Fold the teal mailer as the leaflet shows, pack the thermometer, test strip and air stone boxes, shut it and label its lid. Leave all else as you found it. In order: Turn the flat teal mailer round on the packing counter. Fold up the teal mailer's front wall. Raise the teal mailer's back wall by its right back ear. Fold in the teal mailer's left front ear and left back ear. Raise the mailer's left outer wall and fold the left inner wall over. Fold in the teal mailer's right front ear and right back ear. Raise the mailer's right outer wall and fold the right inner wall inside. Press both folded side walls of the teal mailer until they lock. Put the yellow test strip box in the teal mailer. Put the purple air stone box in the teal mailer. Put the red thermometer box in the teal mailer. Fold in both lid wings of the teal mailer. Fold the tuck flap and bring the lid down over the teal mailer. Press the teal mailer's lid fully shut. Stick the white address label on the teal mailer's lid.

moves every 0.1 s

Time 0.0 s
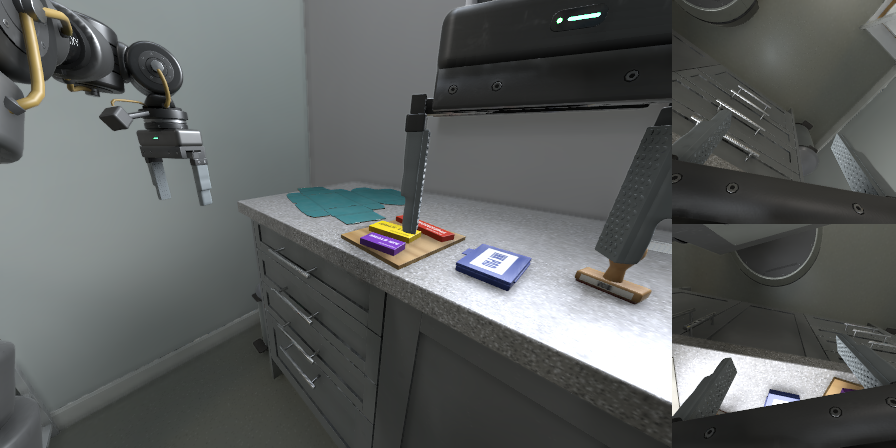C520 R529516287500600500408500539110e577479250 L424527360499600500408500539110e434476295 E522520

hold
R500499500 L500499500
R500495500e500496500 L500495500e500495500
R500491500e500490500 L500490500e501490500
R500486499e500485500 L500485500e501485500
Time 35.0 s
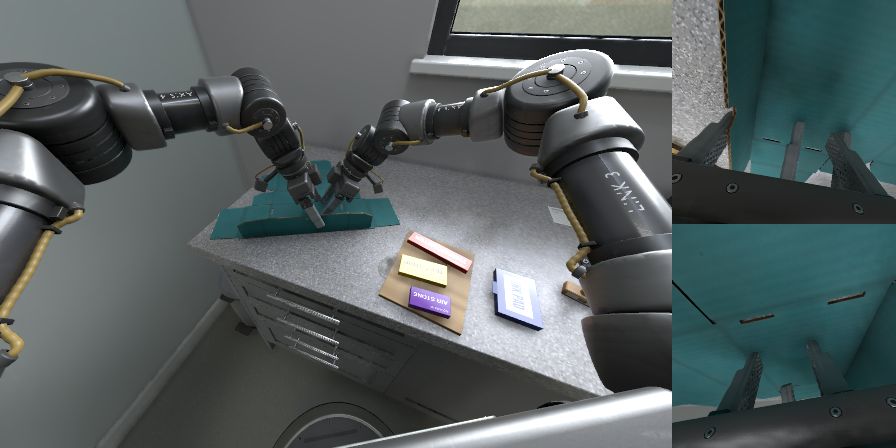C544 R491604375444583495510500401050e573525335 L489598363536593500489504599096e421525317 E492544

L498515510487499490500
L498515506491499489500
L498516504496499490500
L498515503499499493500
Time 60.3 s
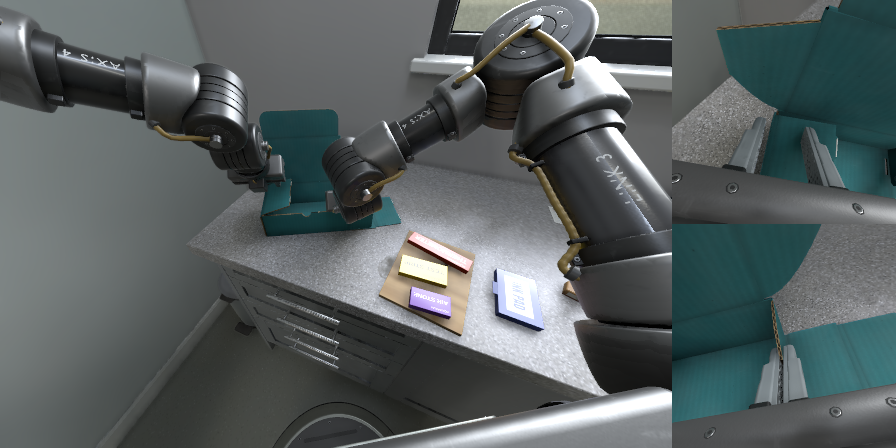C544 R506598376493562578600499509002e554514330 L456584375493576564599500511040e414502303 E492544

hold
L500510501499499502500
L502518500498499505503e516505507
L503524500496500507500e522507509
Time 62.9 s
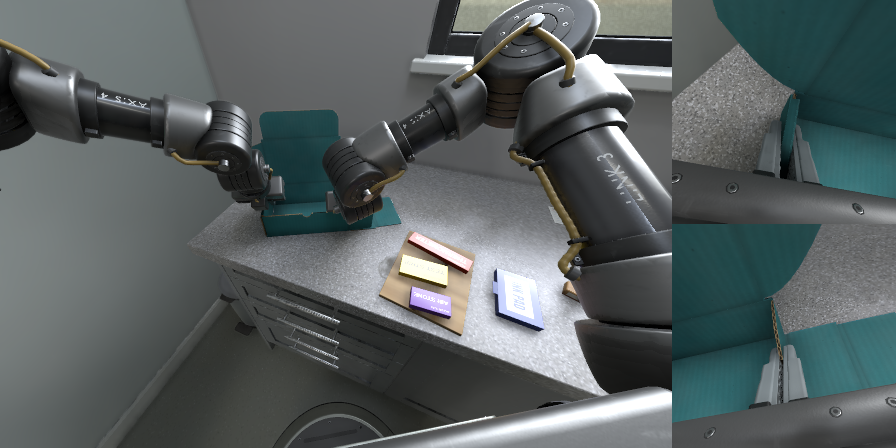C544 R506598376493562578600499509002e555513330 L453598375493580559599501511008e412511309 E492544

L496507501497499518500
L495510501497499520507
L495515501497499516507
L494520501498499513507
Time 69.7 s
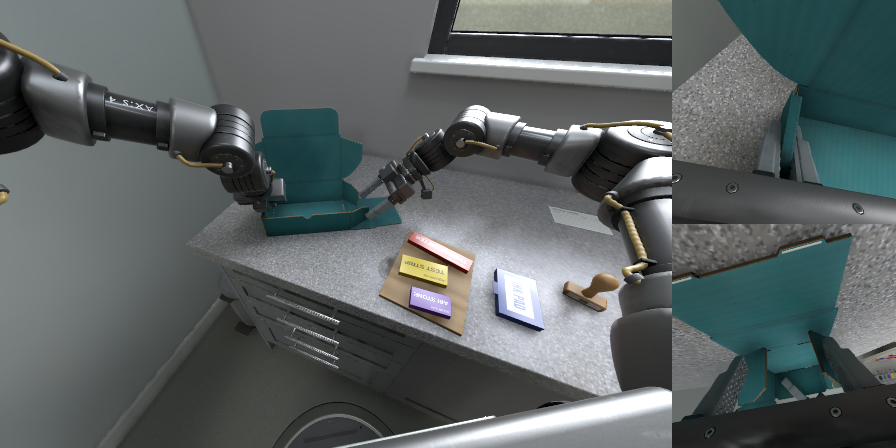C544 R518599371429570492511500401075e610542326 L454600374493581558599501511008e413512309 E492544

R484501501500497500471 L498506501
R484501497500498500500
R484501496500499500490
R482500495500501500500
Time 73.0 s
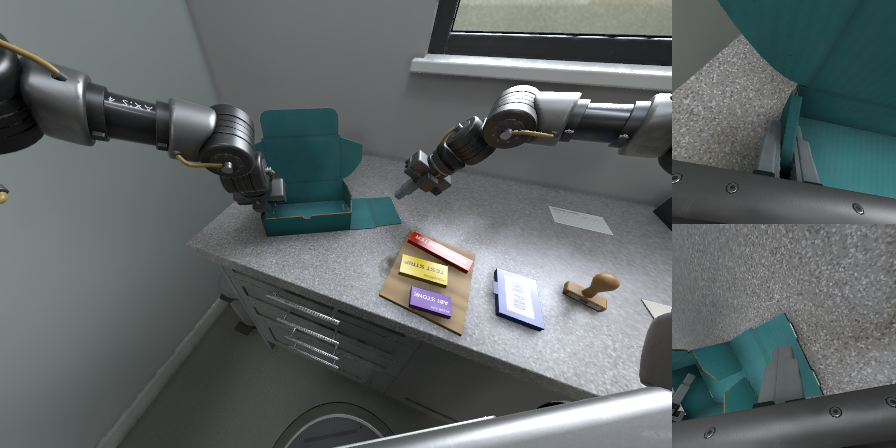C544 R543596378450583525583554486000e621527315 L454600374493581558599501511008e413512309 E492544

R515500507515487496500
R508501504508493497500
hold
hold
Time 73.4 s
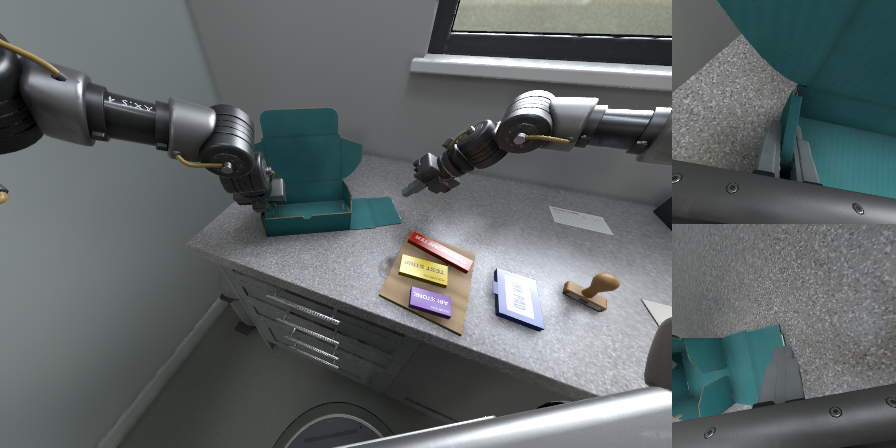C544 R548596380450580532586550509000e624528312 L454600374493581558599501511008e413512309 E492544

hold
hold
R498506501 L498503502501500498500
R495510502 L497499501501500496500
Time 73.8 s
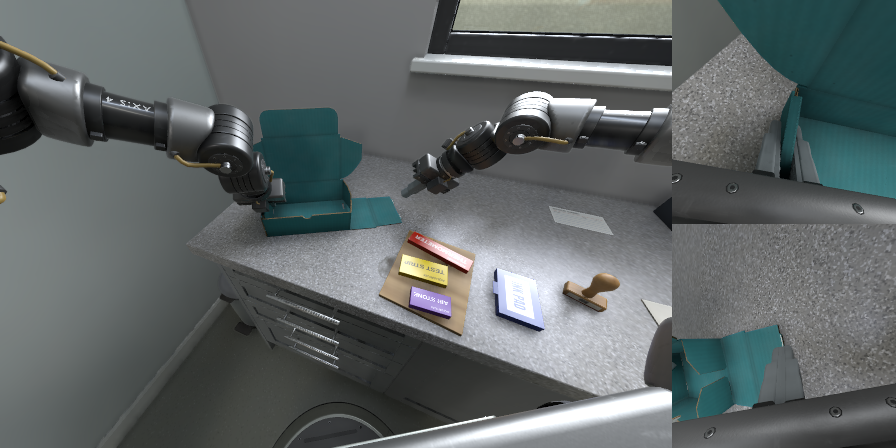C544 R548596380450580532586550509000e624528312 L454600374493581558599500511008e412512309 E492544

R490510501500499500500 L496495501502500494500
R486505500 L497492501502500492500
R485501498 L497490500501500492500
R485499497e492497506 L498491499501500494500
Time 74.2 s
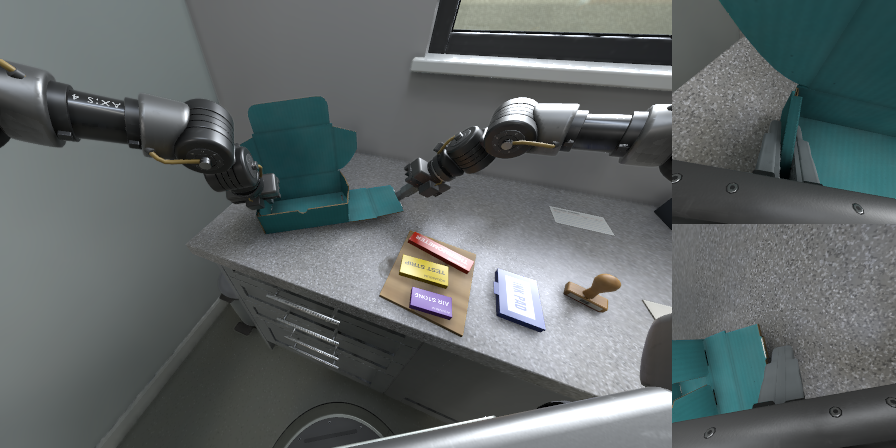C544 R543599380450580532586550510000e622529315 L452597374501580560599490511008e405512306 E492544

R489495499501501501500e494494503 L500499499500500499500
R493489501502502501500 L502508500499500506500
R494483502504502501500 L504513500499500510500e528499509
R491479502505502500500 L504512501499500510500
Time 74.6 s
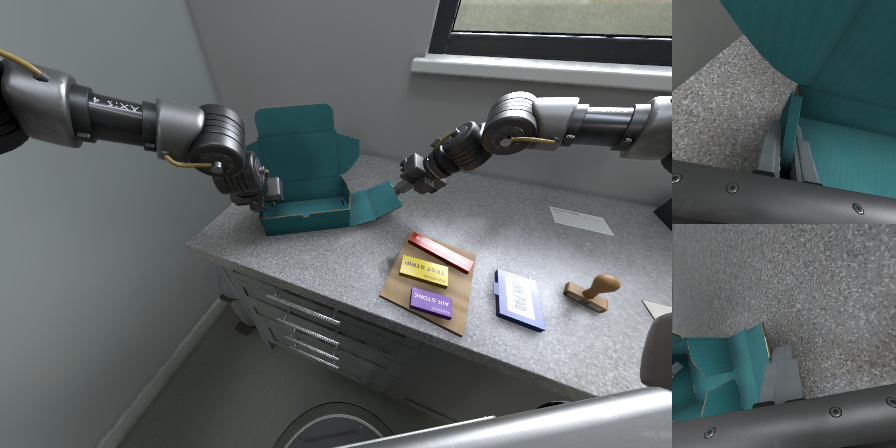C544 R539595380450579536586550509000e620526315 L453600374495581558599498512009e409512308 E492544

R485475503507503497500 L502508500499501507500
R477471503509505494510
R471473505511505489508
R471478505511504486515
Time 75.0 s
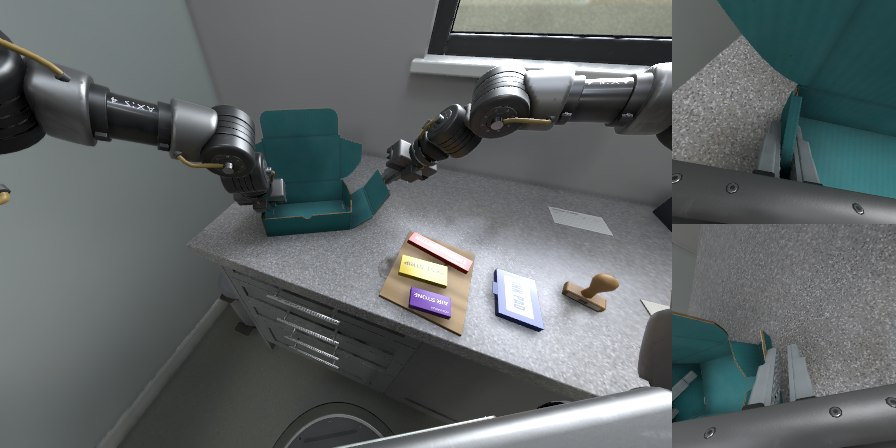C544 R532585382458578547590543510010e613518317 L453600375492581558599501512008e413512309 E492544

R476484504510503486500
R483488504508503489500
R490493503505502494500
hold
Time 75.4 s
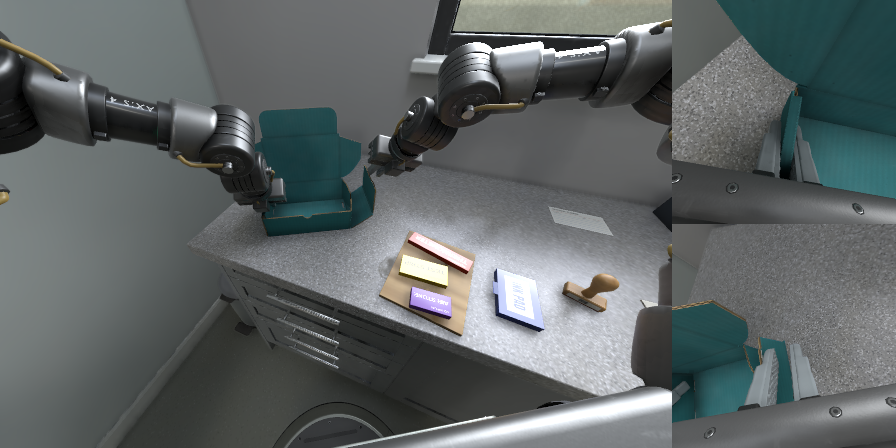C544 R525580383472577557596527510015e599509320 L454600375492581558599501512008e413512309 E492544

hold
hold
hold
L499506501501501501500
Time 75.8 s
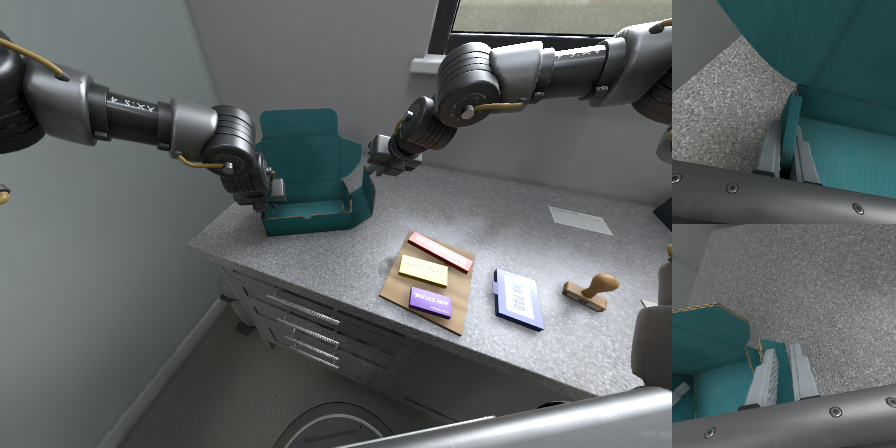C544 R525580383472577557596527510015e599509320 L453600374492581558599501512008e413512309 E492544

hold
hold
hold
R502509503497499503500e508506500
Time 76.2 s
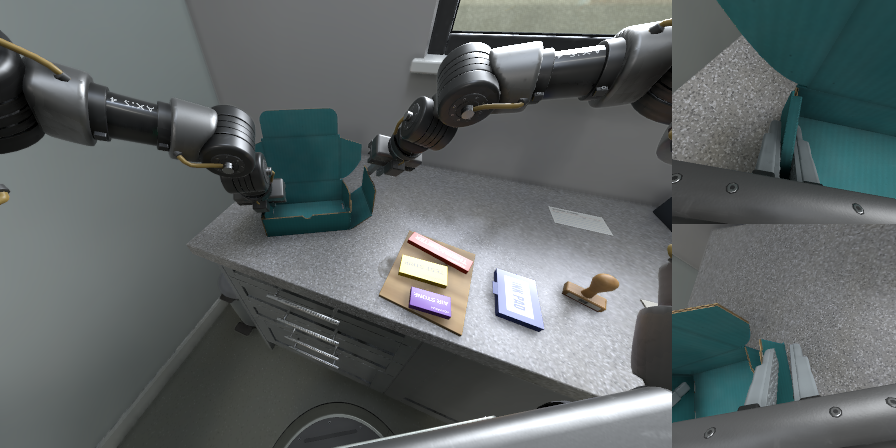C544 R525580383472577557596527511015e599509320 L453600374492581558599501512008e413512309 E492544

R504516504495498507500e517516500
R503522504493497511500e523524501
R498522503493497511504
R490512501496498505500
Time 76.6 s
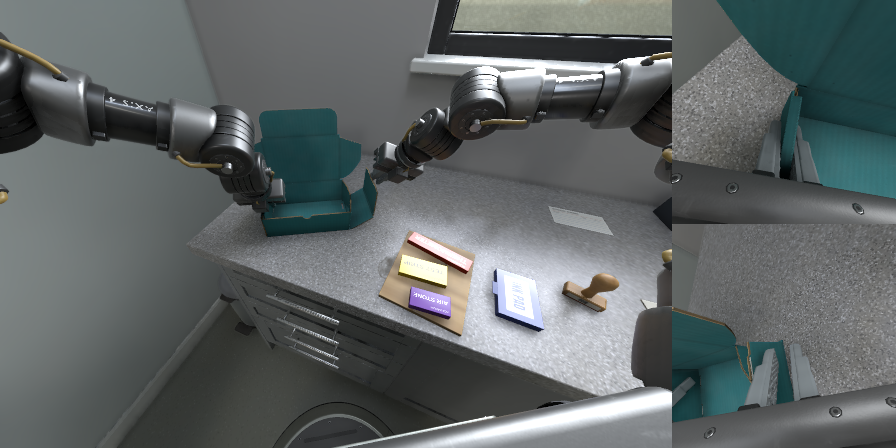C544 R526586384461577550591539511015e605517321 L453600374492581558599501512009e413512309 E492544

R482502499500500497510
R478494498503501491500
R479492498505501487508
R480491499506501486500
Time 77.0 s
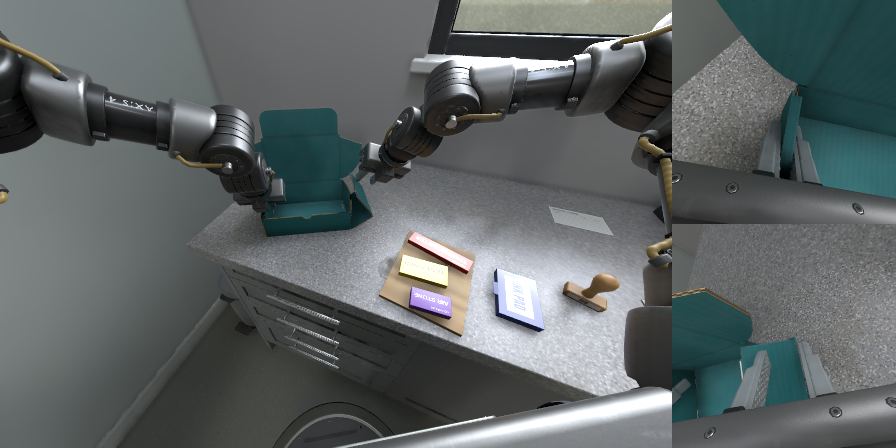C544 R519585383470580553595528511032e595512323 L453600374492581558599501511009e413511309 E492544

R481491498507501485507
R480492498508501485500
R480492498508501485505
R480494498507501487500
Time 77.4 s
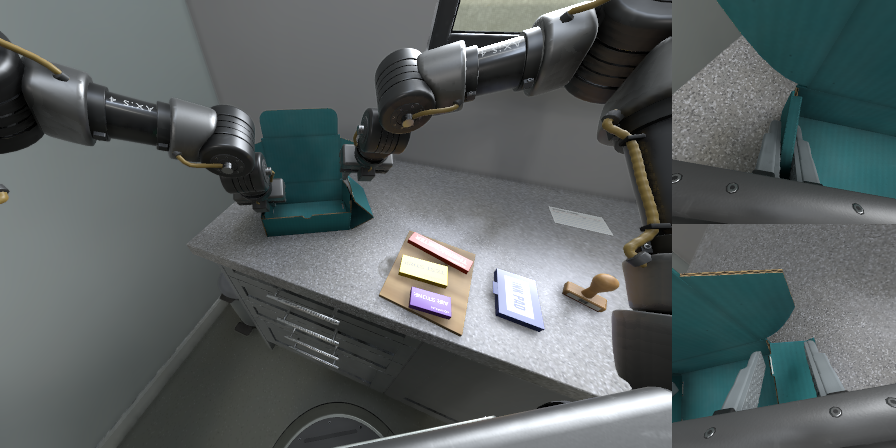C544 R511582382487578561599508512044e577504324 L453600375492581558599501511008e413512309 E492544

R480497499505501490500
R481504499503500494500
R484510499e476501501
R490510500
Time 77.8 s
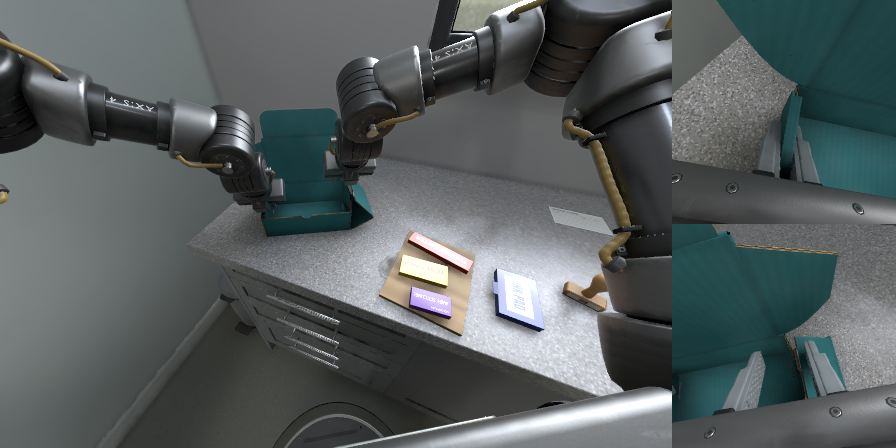C544 R504584381493577564599500512044e563503325 L453600374492581558599501511009e413511309 E492544

hold
hold
hold
R502499500497499506507
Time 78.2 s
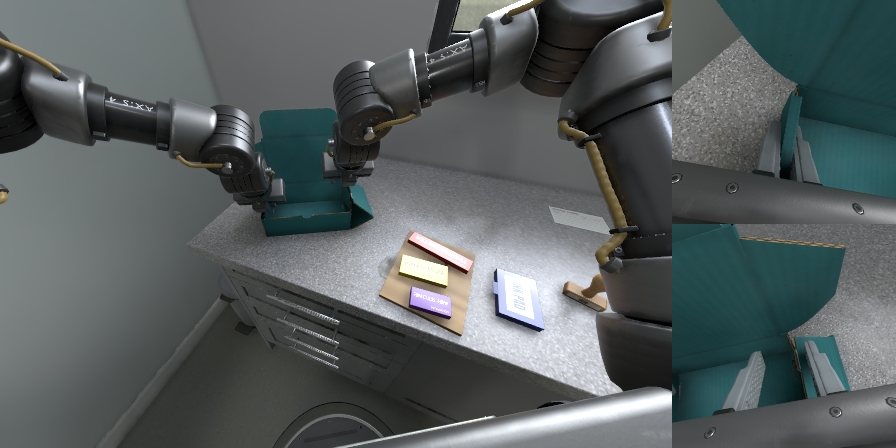C544 R504584381492577564599500512044e561503325 L453600374492581558599501511008e413511309 E492544

R505497499495499512517
R510495499492498518500
R512494499491498520521
R512493498490497522500
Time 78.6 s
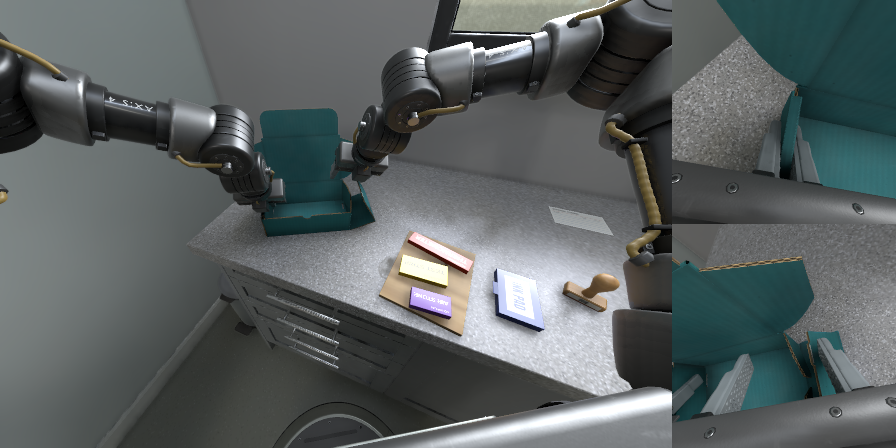C544 R508582380472578555596526513071e580506325 L453600374493581558599501511009e413511309 E492544

R511493498490497522510
R511493498490497522500
R511494498490497522509e550527491
R511501498491497522500e546531491
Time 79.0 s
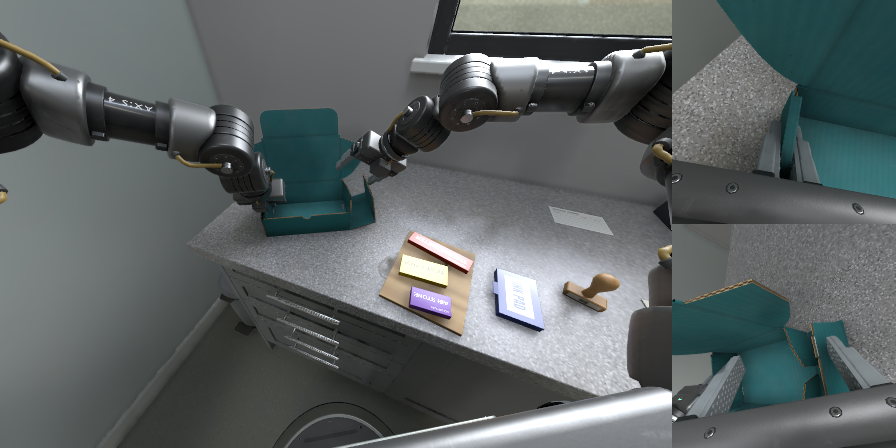C544 R512579379446572543583555511090e602516323 L453600374493581558599501511009e413511309 E492544

R510511499492497520500
R505526500494498512500
R500535500496499505500
R492530500499500501500
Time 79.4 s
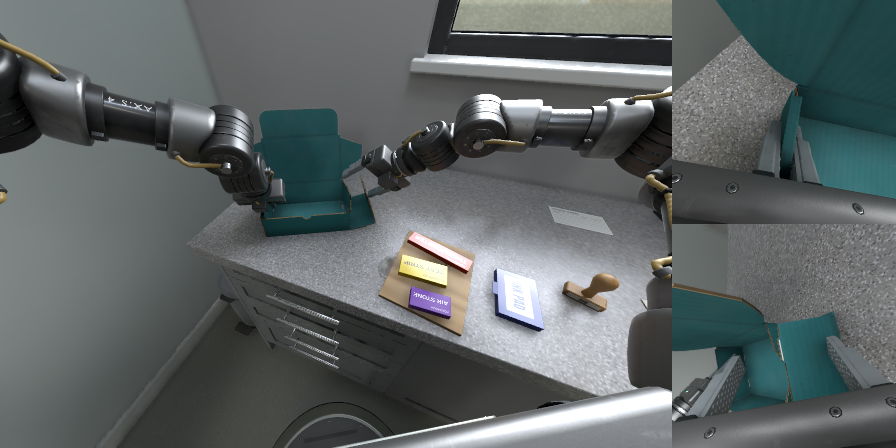C544 R514589379435567537574567508090e612529322 L453600374493581558599501511009e412512309 E492544

R486518499
R482503501503502501500
R480492503505504502500
R476487504506505503500
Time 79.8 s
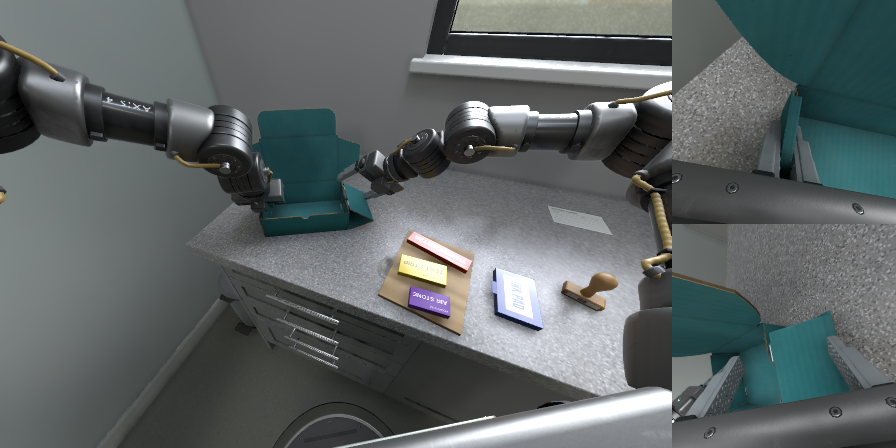C544 R511589379439566544576565508091e609530324 L452600375492581558599501512009e412512309 E492544

R474488505506505503500
R472490505506504504500 L504505502
R474492505505504504500e482497508
R476495504504503504500e482499508
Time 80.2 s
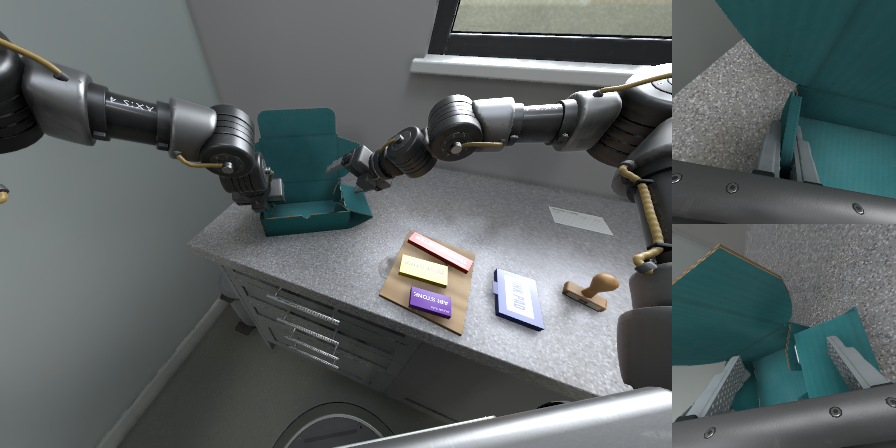C544 R504585380441562552576565508090e602526327 L452600374491581558599501513009e413512309 E492544

R477498504503502504476e484500507
R487503504
R498508504501500501467
R503511503501500495500 L503505502
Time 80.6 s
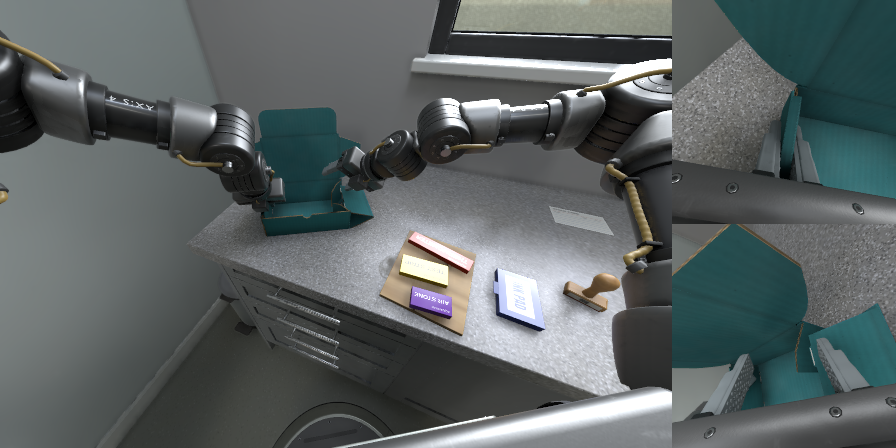C544 R500585381442560555575565508063e599526328 L453600374492581558599501512009e413511309 E492544

R502510502502500487482
R499509501503500482500
R499508501503500481500
R500507501502500481500
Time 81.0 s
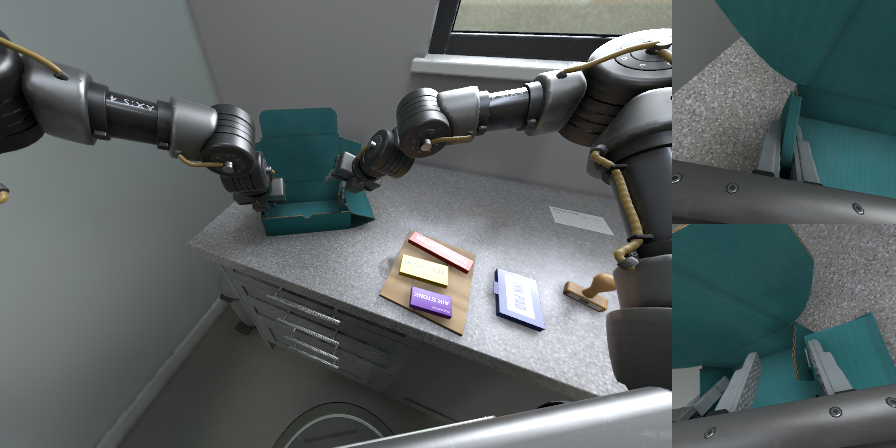C544 R500588381458570557589545510052e589519329 L453600375492581558599501512009e414511309 E492544

R501506502502500481496
R500506502502500481500
R500505502502500481500e458481498
R501504501502500482500 L500505501
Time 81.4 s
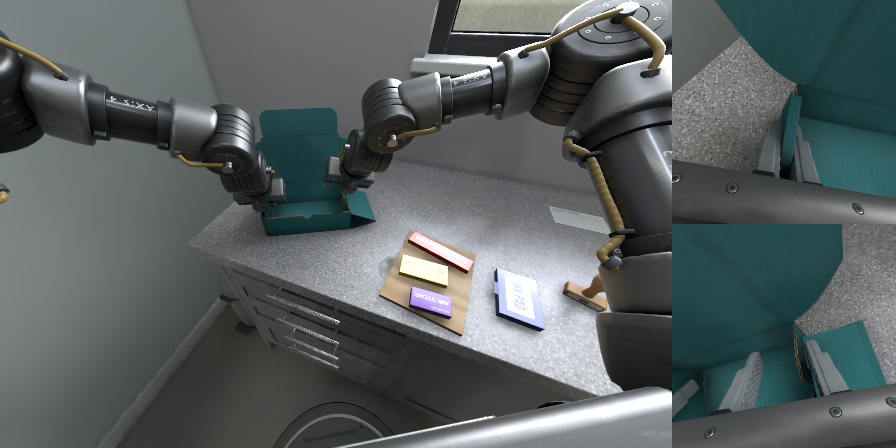C544 R501591381477577559597521511048e573513329 L453600374492581558599501512009e413512309 E492544

R502502501503500484500
R501502501502500490500
R500501501500500496497
hold
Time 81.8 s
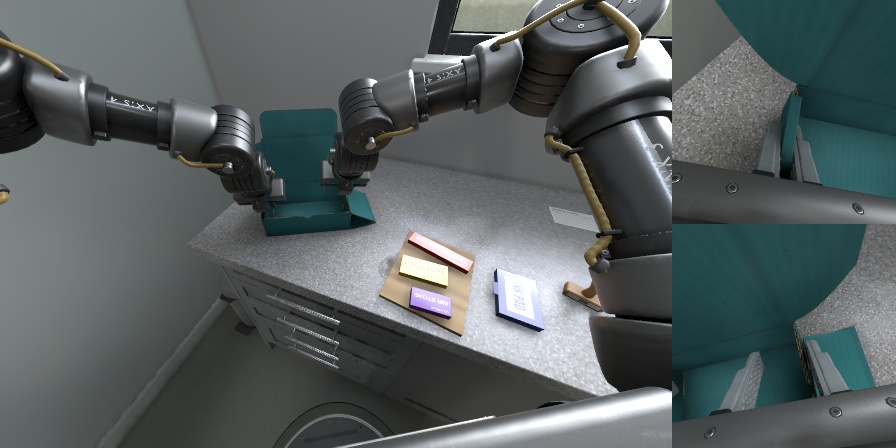C544 R501591381486579560599509511047e564509328 L453600374492581558599501512009e413512309 E492544

hold
hold
hold
hold
R504491500498500505508
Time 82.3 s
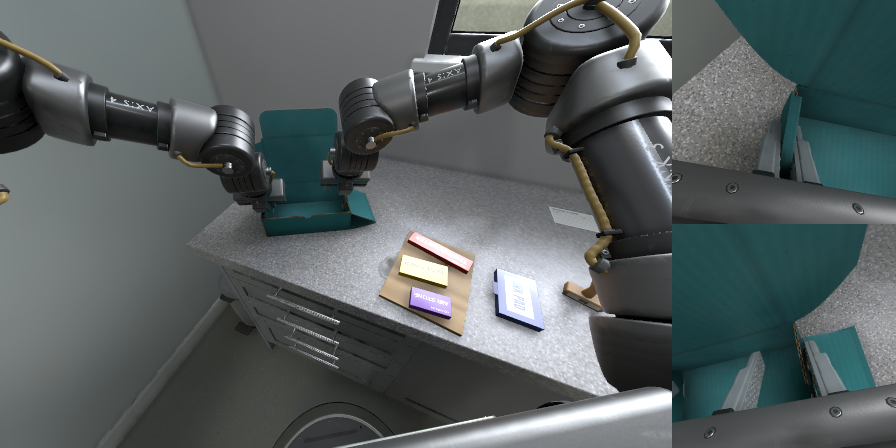C544 R501591381486579560599509511045e564509328 L453600374492581558599501511009e413512309 E492544

R508481499496499511521
R516476498493498517500
R522479497490498521533
R528485497488497525500
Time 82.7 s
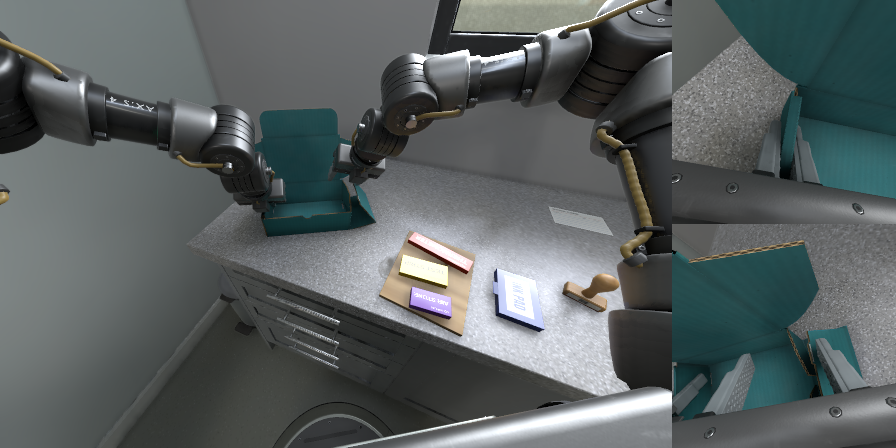C544 R506583380469579553595530511075e584510326 L453600374492581558599501511009e413512309 E492544

R530494497488496526514
R531503498488495525500e574540483
R529509498490495523500e559541483
R520516498492496518500e541535487
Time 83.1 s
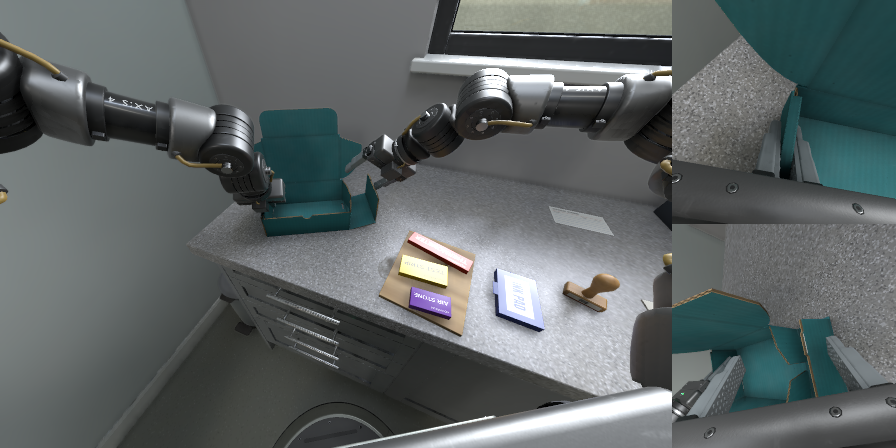C544 R517582379443572540581558509089e612525320 L453600374493581558599501511009e413511309 E492544

R511520498495497511500e523529494
R504515499497498505500e510516498
hold
hold
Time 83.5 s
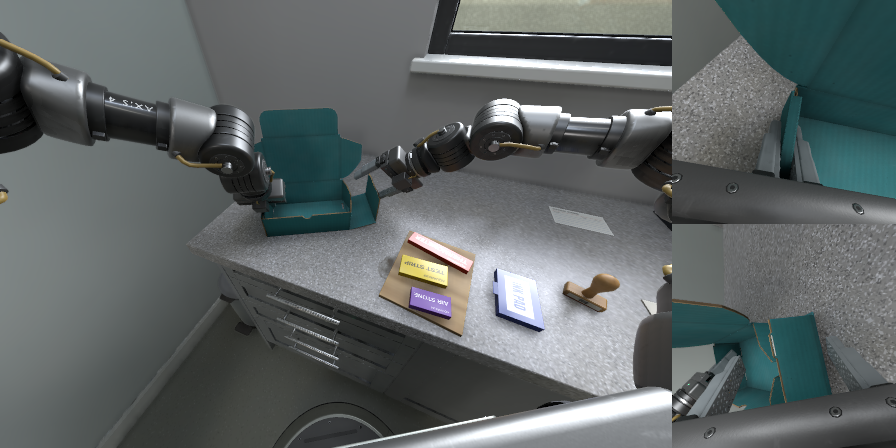C544 R521588378432566533571570508089e618532318 L453600374493581558599501511009e413511309 E492544

hold
R499501501
hold
hold
R499501500
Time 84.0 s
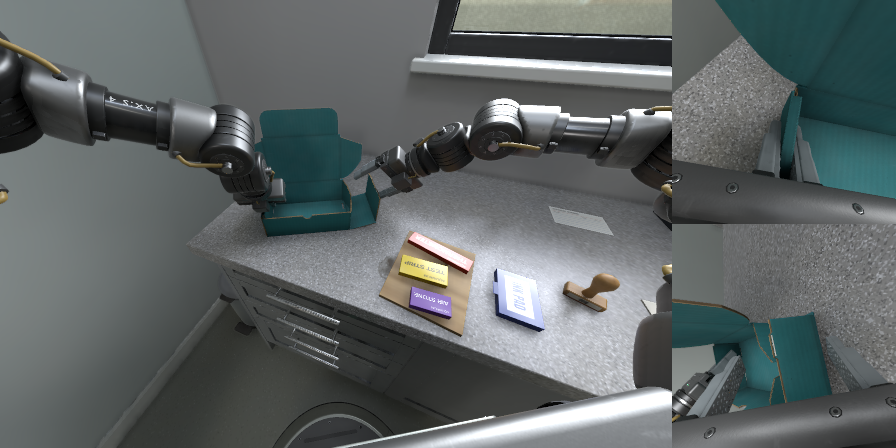C544 R521588378432566533571570508089e618532319 L453600374492581558599501511009e413511309 E492544

hold
hold
hold
R498507502497496502500
R497514503493493503500
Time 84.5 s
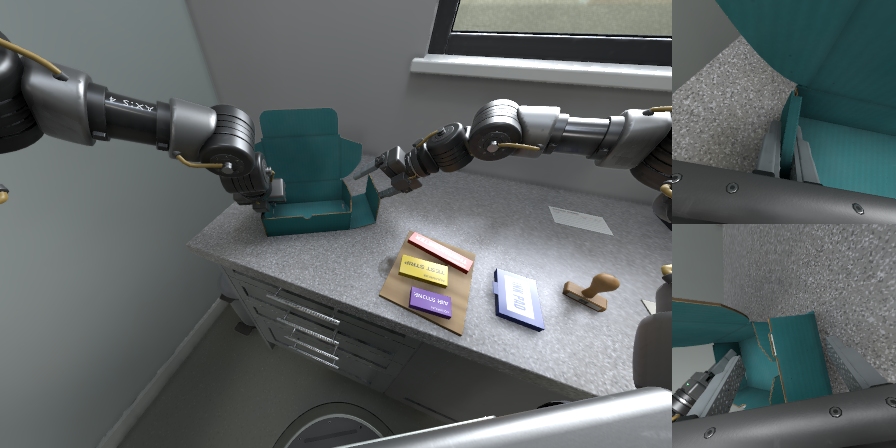C544 R521588378432566533571570508089e618533319 L453600374492581558599501511009e413512309 E492544

R495517504492491504500
R493515503492492504500
R490511501495495503500
R488506500497497501500
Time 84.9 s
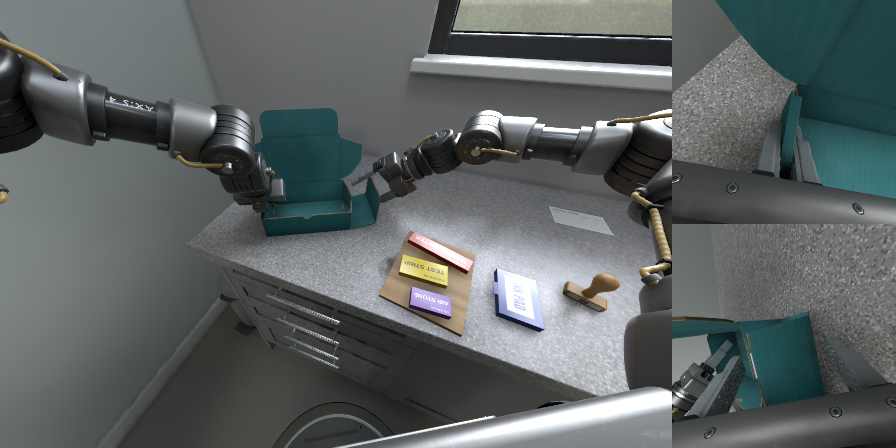C544 R518595379425564517566575508089e614537322 L453600374492581558599501511009e413511309 E492544

R487502500
R488500500
R489496500501502500500
R489492500503503500500
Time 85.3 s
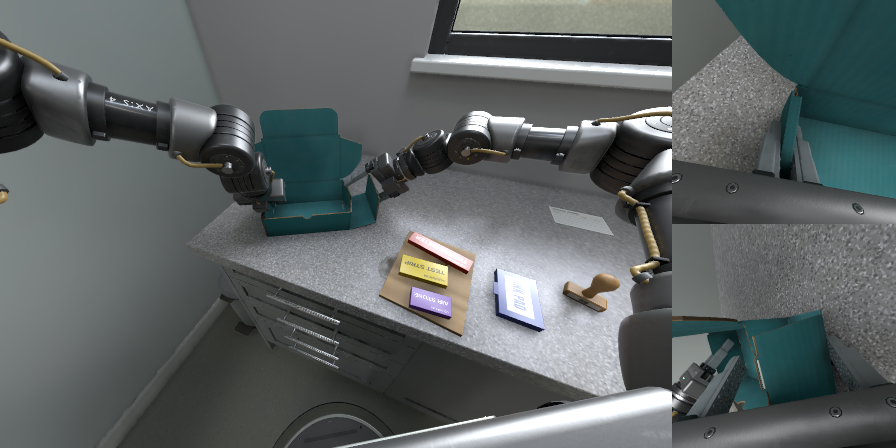C544 R514595379426565517566574508089e611537324 L453600374492581558599501511009e413511309 E492544

R487487500505506500500
R485484500507508499500
R484485501509509498500
R485488502510510497500
